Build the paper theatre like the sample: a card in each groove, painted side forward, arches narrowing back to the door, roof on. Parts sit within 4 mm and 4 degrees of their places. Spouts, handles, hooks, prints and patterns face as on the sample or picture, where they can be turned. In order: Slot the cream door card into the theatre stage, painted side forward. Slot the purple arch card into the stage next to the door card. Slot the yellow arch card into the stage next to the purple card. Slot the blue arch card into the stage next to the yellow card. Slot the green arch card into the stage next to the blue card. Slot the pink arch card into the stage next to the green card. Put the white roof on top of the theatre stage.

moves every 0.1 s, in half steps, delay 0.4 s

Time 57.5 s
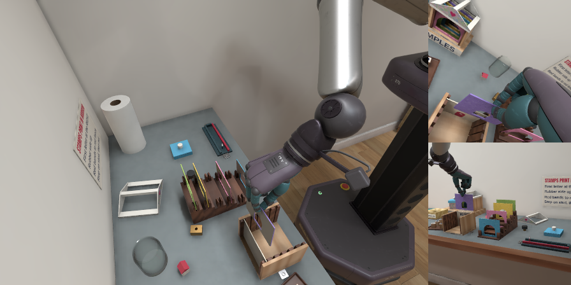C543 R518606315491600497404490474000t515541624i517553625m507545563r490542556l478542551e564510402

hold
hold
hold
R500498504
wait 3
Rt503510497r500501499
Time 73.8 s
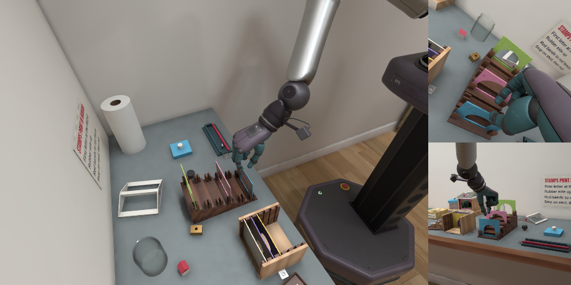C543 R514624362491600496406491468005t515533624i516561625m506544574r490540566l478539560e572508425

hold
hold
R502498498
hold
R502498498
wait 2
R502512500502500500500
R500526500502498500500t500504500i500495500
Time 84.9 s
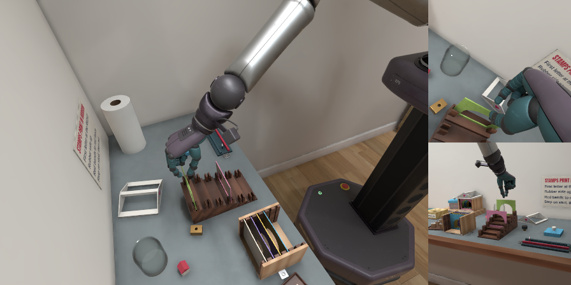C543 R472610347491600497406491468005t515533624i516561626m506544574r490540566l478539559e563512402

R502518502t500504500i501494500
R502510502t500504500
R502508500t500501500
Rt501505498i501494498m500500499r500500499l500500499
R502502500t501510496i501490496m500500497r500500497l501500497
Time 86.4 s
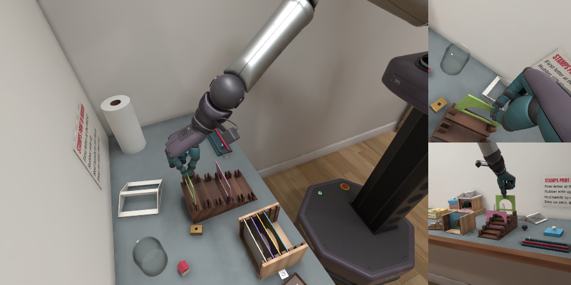C543 R473609347492600498406492468000t515537624i517549625m506544568r491540560l479540554e563512403

R621492443500506500500
R623500443498506500500
R623506443498506500500i501494498m500501499r500501499l500501499
R623510443e513486487
R619514443500504502500e506494481
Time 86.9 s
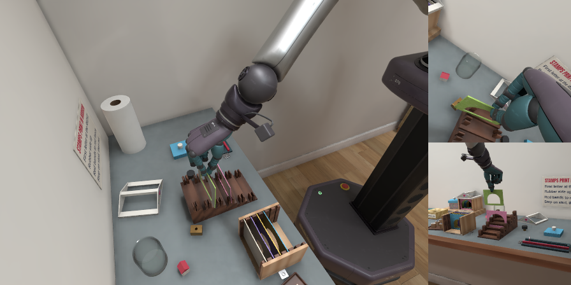C543 R489601338491600498405490470000t515537624i517549625m506544564r490541557l479541552e572494392

R614518446500504502500e502500476
R598518453500504502500e499506470
R583520460500504500500
R562520472
R543520482498502500500
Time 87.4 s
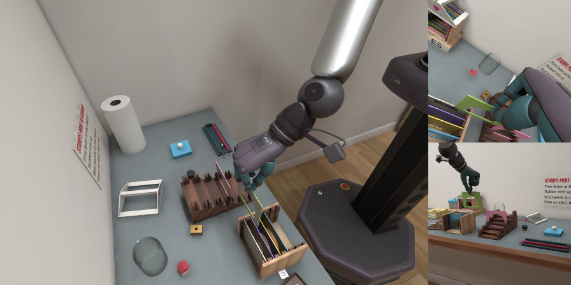C543 R514603326490599497404490473000t515538624i517550625m506545562r490542556l478542551e576488387

R523514492
R512506497
hold
Rt502513495r500501500
hold
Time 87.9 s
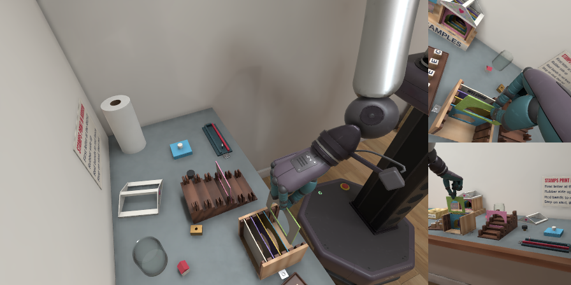C543 R530607318489599498404489476000t515538624i517550625m506545562r490542556l478542551e576489381

hold
hold
hold
R500498504
hold
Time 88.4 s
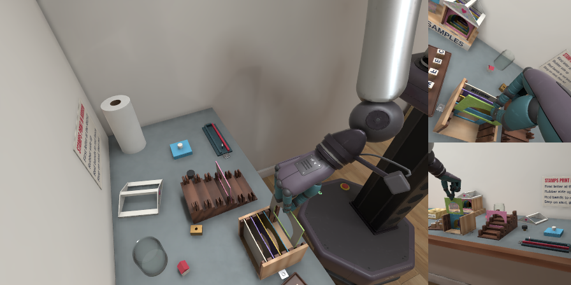C543 R532608317489599497404489476000t515539624i517550625m506545562r490543556l478542551e575490381

hold
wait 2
R498498502502500496500
R496498502503500492500
R496500500
R498502500
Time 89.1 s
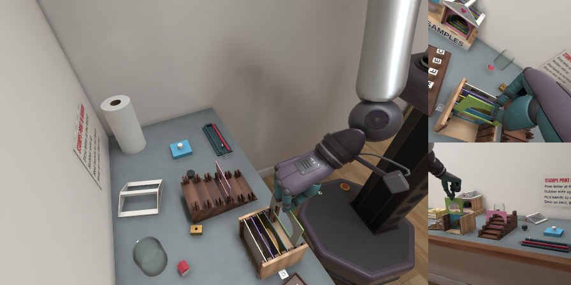C543 R532608317489599497404489476000t515539624i517550625m506545562r490543556l478542551e575490381

R500506502500498498500
R500508504
R500512504
R500516502
R502522502
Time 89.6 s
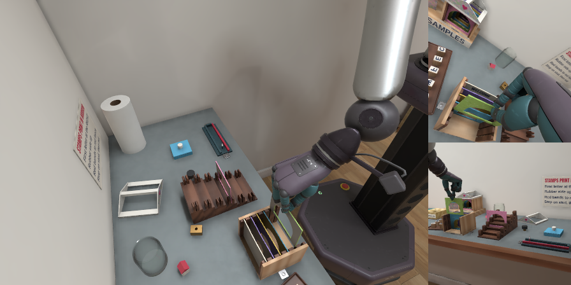C543 R531608317493600499403493476000t515539624i517550625m506545562r490543556l478542551e576489380

R502530504
R501546508498502504500
R501560506497502506500
R502564502495500509500
R504566502495500510500e460572498
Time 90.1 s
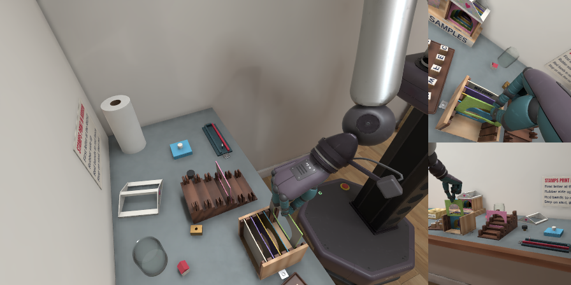C543 R531611316493600498403493475000t516539624i517550625m506545562r490543556l478542551e574491380

R504560504495500511500e464568501
R504548504497500510500e472558501
R502536502
R502526502t502509497i501494498
R506512503t501503499i500498499
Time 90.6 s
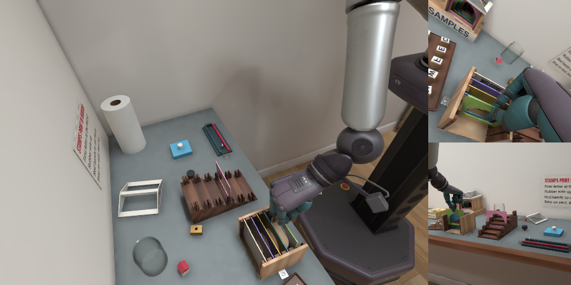C543 R531624317488599496404488476000t515539624i517550625m506545562r490543556l478542551e568502379

R513502507t500499500i500501500
R513498507t500497500i499503501
R509498505t500496500i499506501
Rt500492500i498515501m500499505r500498503l500498504
Rt500494500i498516500m500499506r500499503l500499503
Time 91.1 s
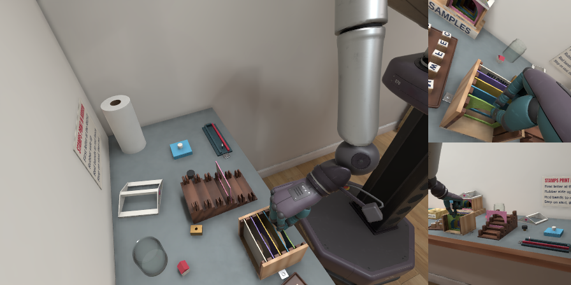C543 R531630317485599495404484476000t515538624i517550625m506545562r490543556l478542551e564511378

Rt501500500i499509500m500500506r500498506l501498506
Rt500503500i500500499m500500504l500499503
Rm500501504l500500503
R502492502m500500502r500500502l500500502
R502482502i500498500m500500502r500500502
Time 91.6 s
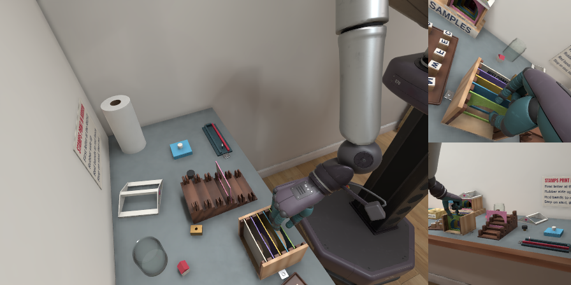C543 R533630318485599495404484476008t515530624i515562626m507544567r490542558l478541553e564510379

R498468504m500500502r500500502
R493458511r500500502l501500501
R480454524m500500502
R464456541500498498500
R443460561500496496500l500499501
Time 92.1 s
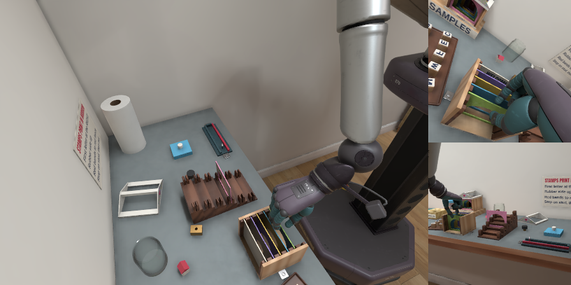C543 R533629318485599495404484476005t515533624i515561626m507544572r490541564l478540558e564509379

R427464581502494496500e516464569
R416470594502494496500
R411476600502494496500
R409482603502494496500
R411490600502494496500
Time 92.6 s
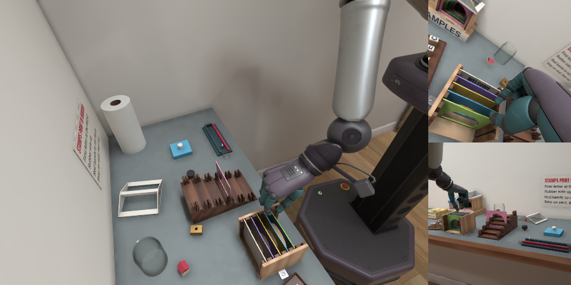C543 R527621323486599495404485475005t515533624i515561626m507544574r490541566l479539559e568501384

R418496592502496496500
R429502581502496496500
R445506563
R462512546
R476512528
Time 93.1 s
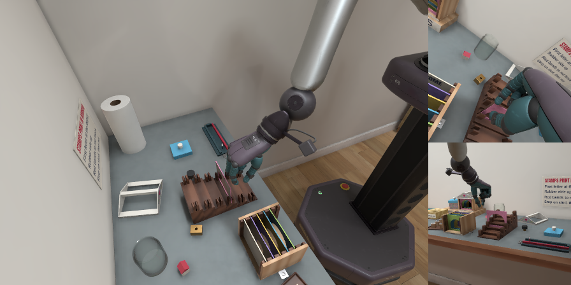C543 R507617345490599496405489470005t515533624i515561626m507544574r490541566l479539560e570496397

R489508513500498500500
hold
hold
hold
hold
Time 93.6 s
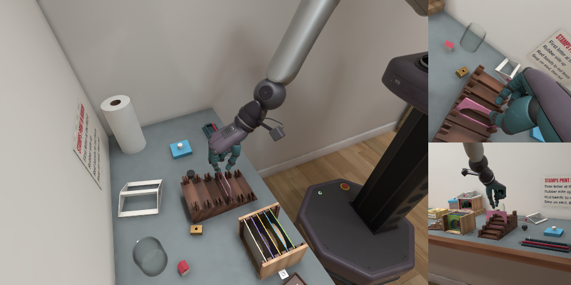C543 R497619356491600497406491469005t515533624i515561626m507544574r490541566l479539560e569499402

R502498502
R502504502
R502516500502502500500
R502528500t500504500i501494500e486524501
R502532500e484530505
R500528500t500504500i501493500e487528511
R500520502t500504500i501494499
R502514502t500504500
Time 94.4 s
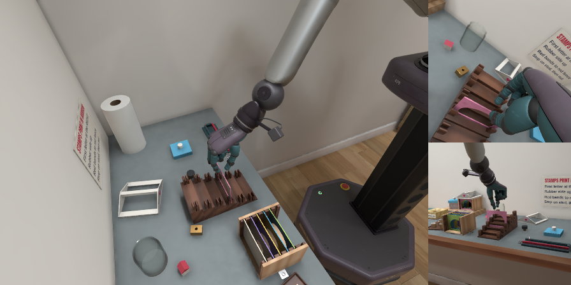C543 R497620357492600497406491468005t515533624i515561626m507544574r490541566l479539560e569500403

R502510502t500504500
Rt500503499i500496499
R502502500t501506497i501491497m500499497r500500498l500501498
R502494500t501510496i502487495r500500497l501500497
R504484500i502489496m500500497l501501497
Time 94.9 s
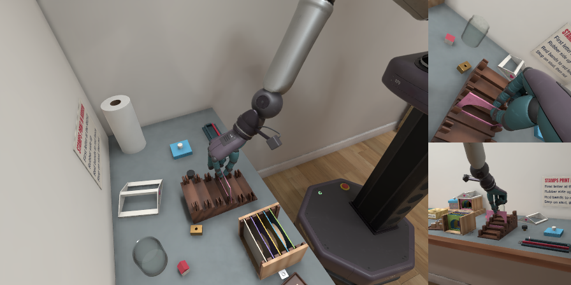C543 R497625357492600498406491468000t515538624i517552626m507544574r490541566l479539560e566505404

R504468500t501511496m500500497r500500497l501501497
R504448500m500500497r500500497
R510436495m500500497l500500498
R519432484m500500497r500500497l500500498
R537436467500502500500
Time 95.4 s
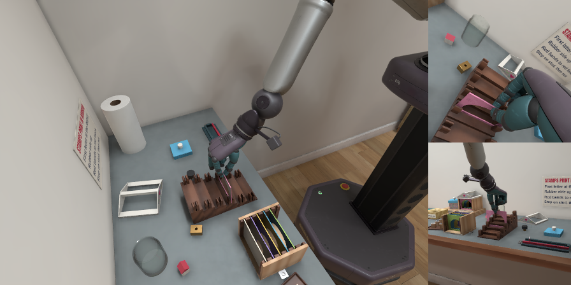C543 R497625357492600498405491468000t515538624i517550625m507543571r490541563l479539557e566505404

R557440447500504500500m500500497r500501497l500501498
R576448429500504500500
R587456420500506500500e541448444
R593466413500506502500m500501498r499501499l500501499e537458444
R596476411500506502500
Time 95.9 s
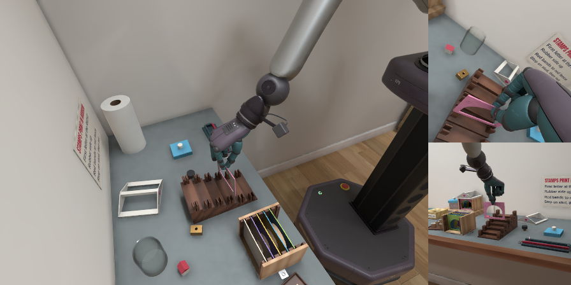C543 R499613354492600497405491469000t515539624i517551625m507544567r491541559l479540554e572494399

R598486411500506500500
R595494413500506500500
R587502422t502510497r500501499l500500499
R574510433500504502500
R558516449
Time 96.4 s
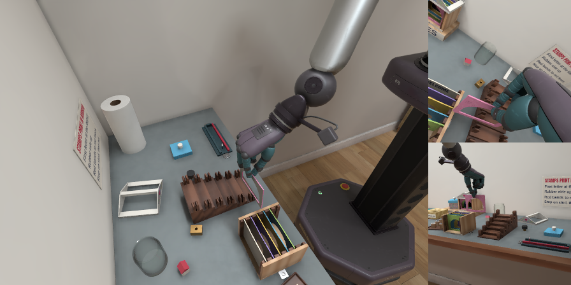C543 R516604337491600498404490473000t515539624i517551625m507545563r490542557l478542552e580483387

R539522466e484520475
R522520482e483520487
R511514493
hold
hold
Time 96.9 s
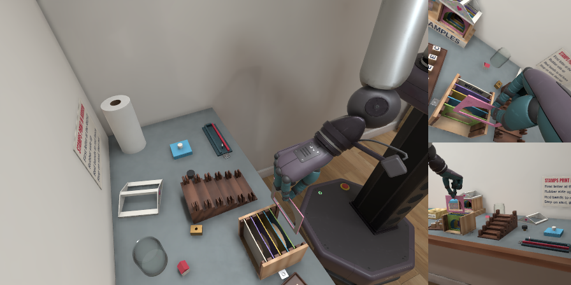C543 R533605321490599498404489476000t515539624i517551625m507545563r490543556l478542551e584482375

hold
hold
R500496504498502500500
R498496504496502502500
R498498502
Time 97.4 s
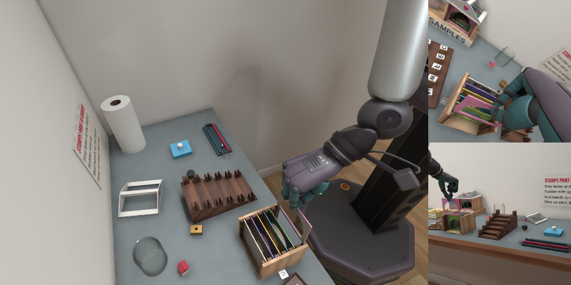C543 R536608319490599498403489476000t515539624i517551625m507545563r490543556l478542551e581484374

R500504502
R500508502
R502508502
R502512504
R502516504
R502522504
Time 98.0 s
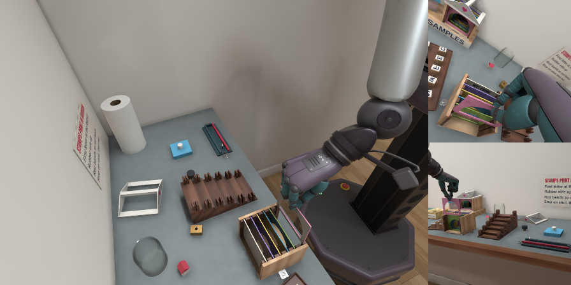C543 R536608319489599497403488477000t515539624i517551625m507545563r490543556l478542551e581485374

R500530502
R500542502498500502500
R502554502498500504500
R502562502
R502566502498500504500
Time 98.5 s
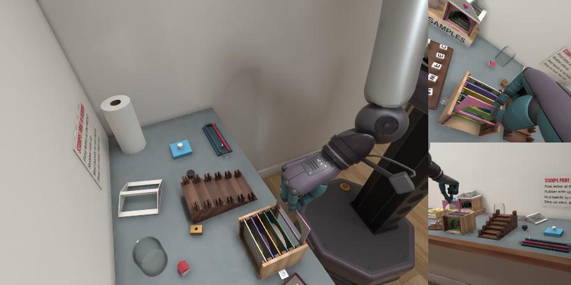C543 R536611319489599497403488477000t515539624i517551625m507545563r490543556l478542551e579487373

R502560502497500506500
R502550502
R502536502
R502524504t502508497i501492497
R507512505t500503499i500497499
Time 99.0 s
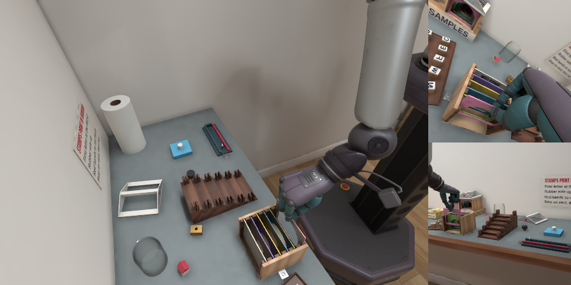C543 R536622319487599496404486477000t515539624i517551625m507545563r490543556l478542551e572497371

R511502507t500499500i500501500
R511498507t500497500i500503500
Rt500495500i500505500
Rt500493500i499510499m500500502r500498504l501498504
Rt500497500i499507500m500499507r500499504l500499503
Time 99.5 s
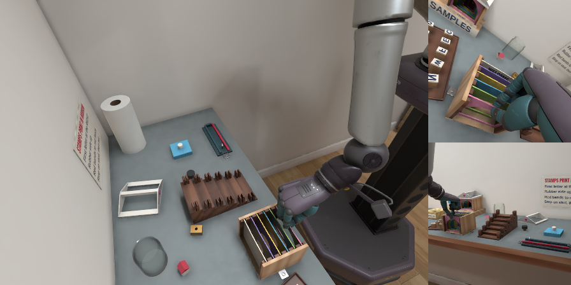C543 R536630319485599495404484477000t515538624i517551625m507545563r490543556l478542551e568505370

Rm500499505r500498507l501498506
Rl500499503
Rm500499504r500500503l500500503
R502494502r500500502l500500502
R502488502r500500502
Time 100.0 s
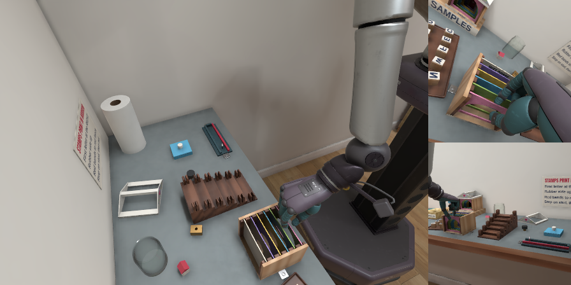C543 R537630319485599495404484477005t515532624i516560625m507544566r490541559l478540553e568505370

R502474502m499500502e507482509
R502458502m499501502r500500501l501500501
R502440502t500494500i499506500r500500501
R502422502m500501501
R502416502l500500501
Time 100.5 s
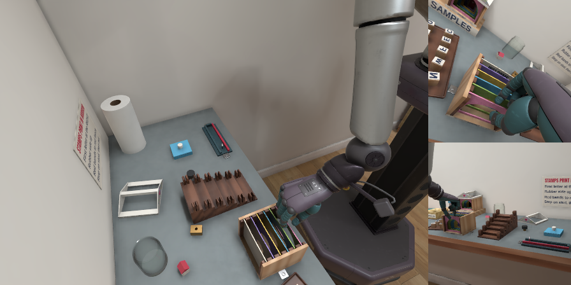C543 R537630319485599495404484477004t515532624i516561625m507543572r490540565l478539558e568504370

R500418502
R500434502
R500452502
R502470502
hold
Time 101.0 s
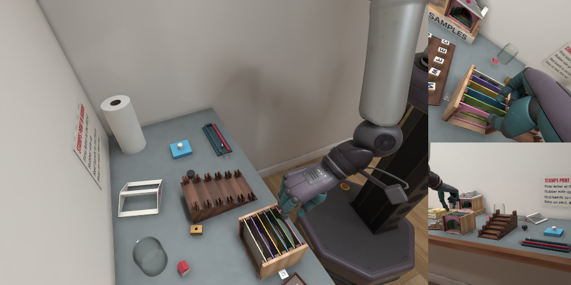C543 R537617319484599495404484477013t515527624i515566625m506544574r490540566l479539559e574493373

hold
hold
hold
B503498500
B511493501
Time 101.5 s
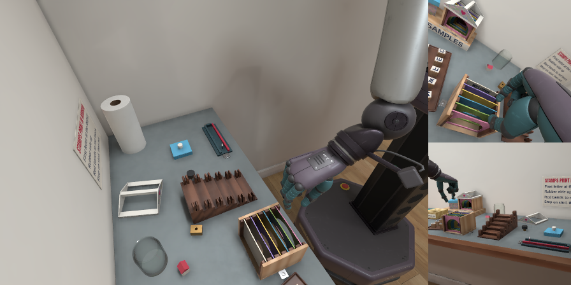C543 R537608319485599495404484477013t515527624i515567625m506544574r490540566l479539560e581485374

B523485502
B535478504
B544472504
B549468505
B551467505
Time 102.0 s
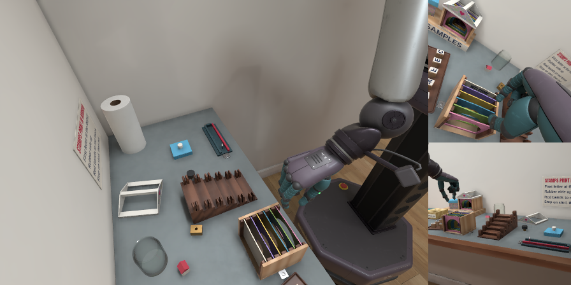C543 R535607320484599495404484477013t515527624i515567625m506544574r490540566l479539560e579485375

B550468505
B545472504
B538476504
B528482503
B516490502
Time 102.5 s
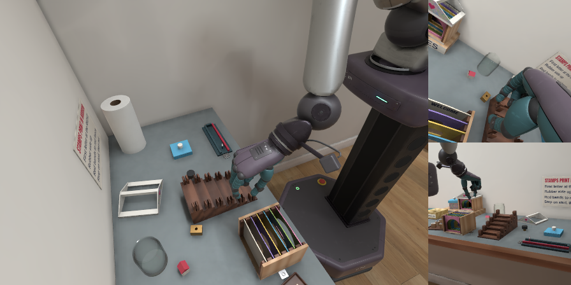C543 R507608328485599495404484476013t515527624i515567625m506544574r490540566l479539560e553485383

hold
hold
hold
hold
hold
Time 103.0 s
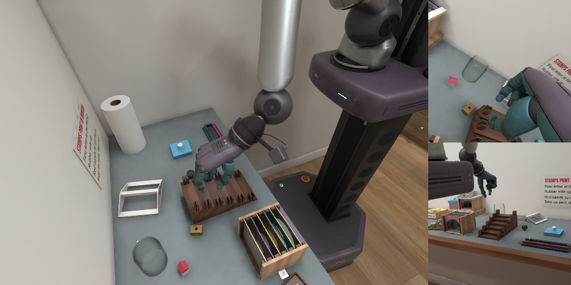C543 R490608332485599494405484475013t515527624i515567625m506544574r490540566l479539560e533485388

hold
hold
hold
R496488504500498500500
R490480507502492500500
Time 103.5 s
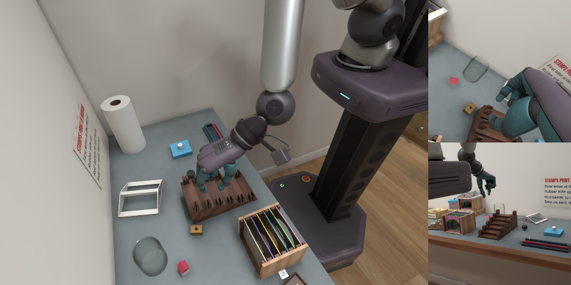C543 R491608332485599494405484474013t515527624i515567625m506544574r490540566l479539560e533485388

R473474514506482500500
R457478519510472499500
R441484524512464501500
R436492528514458501500
R434500530514456503500
R434504530514456503500
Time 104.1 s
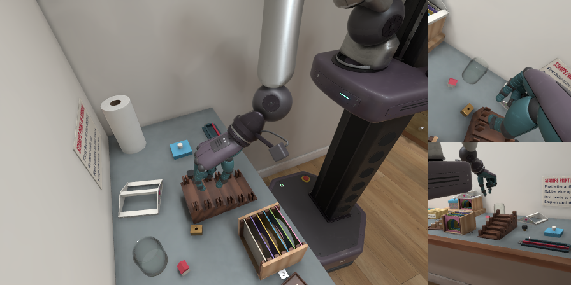C543 R489605332485599495406484470013t515527624i515567625m506544574r490540566l479539560e534483390

R434510530514456505500
R434512530514458505500
R434516530514458507500
R434516530512458507500
R434520530513456509500
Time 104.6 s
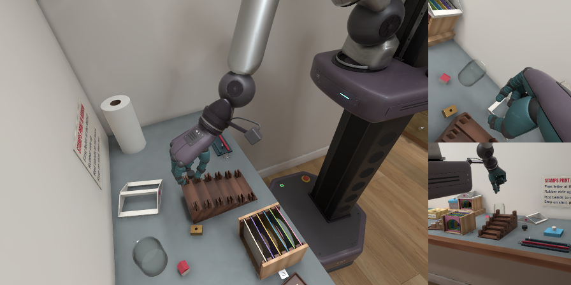C543 R476604337485599501419488443013t515527624i515567625m506544574r490540566l479539560e533483396

R434522530511456509500
R436526530511456509500
R436528530511456511500
R436532528509456511500
R434536528509458513500
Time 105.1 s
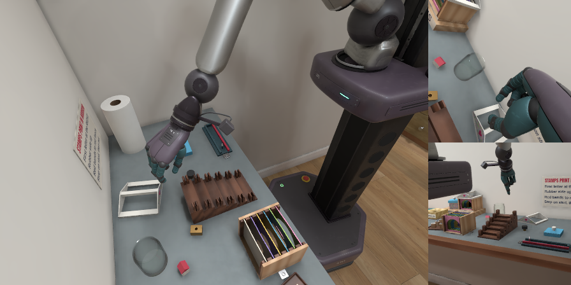C543 R461608343479598506441492420013t515527624i515567625m506544574r490540566l479539560e525491406

R434540530507458514500
R436544530507458514500e470600540
R436552532507456514500
R438560530507458514500
R448568527505464512500
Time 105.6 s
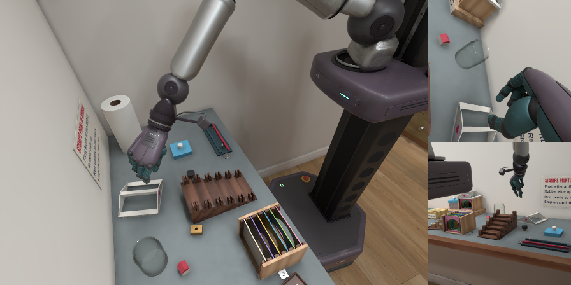C543 R447614349470595505470495405013t515527624i515567625m506544574r490540566l479539560e517507419

R459570522503472510500
R475560514500482506500
R486546507500490504500
R496528502
hold
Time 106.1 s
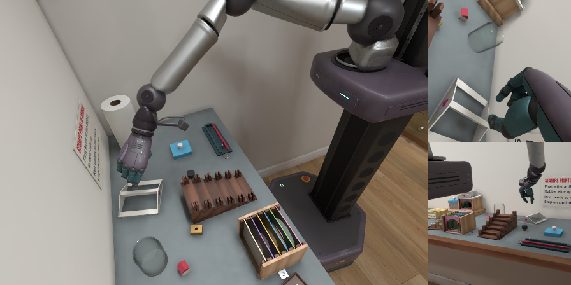C543 R433625355461592499500499400013t515527624i515567625m506544574r490540566l479539560e511529425

hold
hold
hold
hold
hold
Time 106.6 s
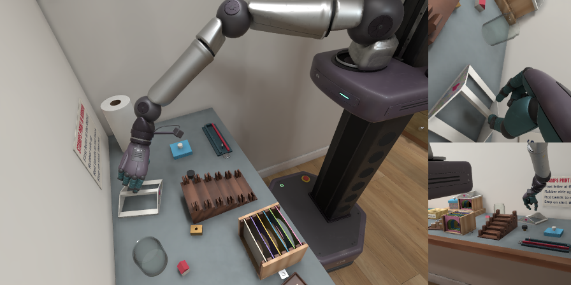C543 R429635356458591496509500400013t515527624i515567625m506544574r490540566l479539560e510541425

R502496498
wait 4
R504514502500502502500
R504528502500504502500
R504536502
R502534502t500504500i500495500
R502526502
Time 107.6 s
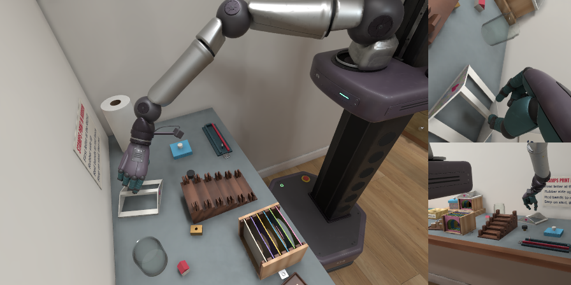C543 R429635356458591496509500400013t515527624i515567625m506544574r490540566l479539560e510541424

R502522502t500504500i500495500
R502516500t500503500i501494500
R502512500t500503500i501495500
R502508500t500503501i501494500
Rt500503500i500494500
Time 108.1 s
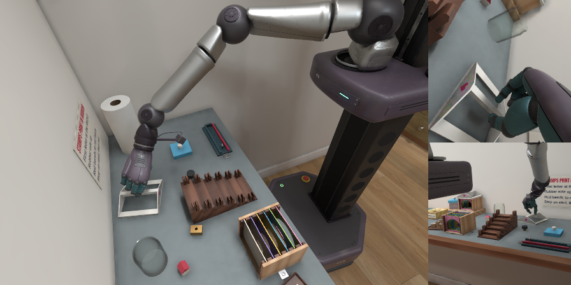C543 R430640356458590497507500400011t515528624i515564626m506544574r490540566l479539560e510545424

Rt500501500i500498499
R502496502t501505498i501494497m500500499r500500499l500500499
R502486502t502510497i502491496m500500497r500500497l501500497
R502470502t502512496i502490496
R502448500i501490496m500500497r500500497l501501497
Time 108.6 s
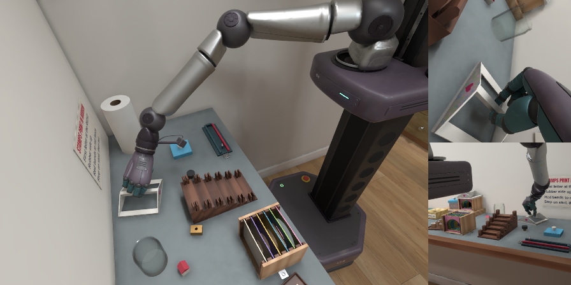C543 R430644356457590497507500400003t515533625i516557626m506544574r490540566l479539560e510547423

R506428498t501511497m500500497r500500497l501500498
R520404493500498500500m500500497r500500497l500500498
R537390486m500500497r500500497l500500498
R561388476500494500500
R582398467500492500500m500500497r500501497l500501498
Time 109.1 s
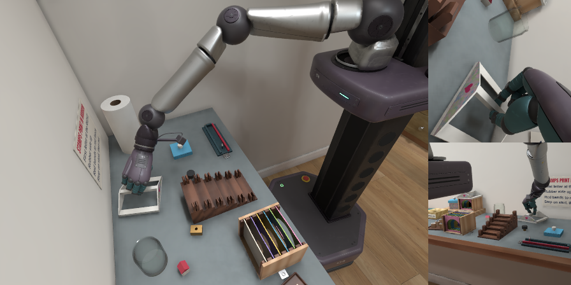C543 R430640356457590497507500400001t515534624i516556625m506544571r490540563l479540557e510544424

R602414458500490498500
R613430453500490498500m500500497r500501498l500501498
R623446449500488500500
R629458446500488500500m500501497r499501499
R631468446500488500500
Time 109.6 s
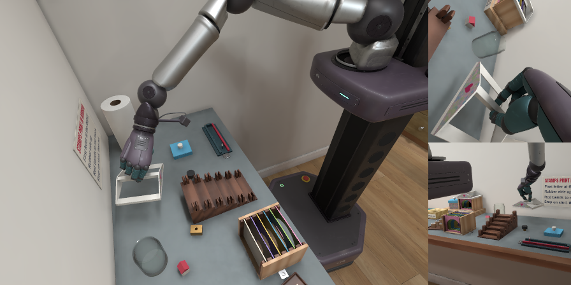C543 R438619353457590496509500400001t515534624i516556625m506544567r490540559l479540553e513524428

R631476446500488500500
R633486444500488498500i502490497r500501499l500501499
R635492444500488498500
R635500444500488500500
R633504446500488500500
